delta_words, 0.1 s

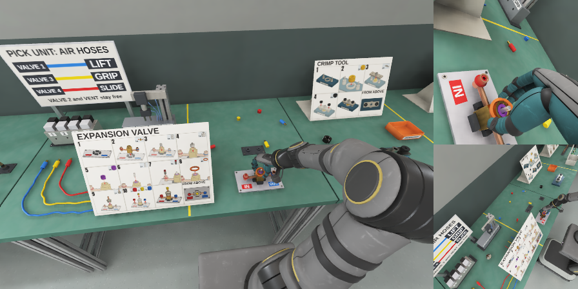R 165 597 424, 0 100 0, -61 0 79, 29, tips 13 17 105, 18 59 105, 3 58 105. Base. Camera 656, 0 72 69, 100 0 0

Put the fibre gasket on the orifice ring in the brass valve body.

R down 2 close 17t500507499i500496499m500499500 B500500500
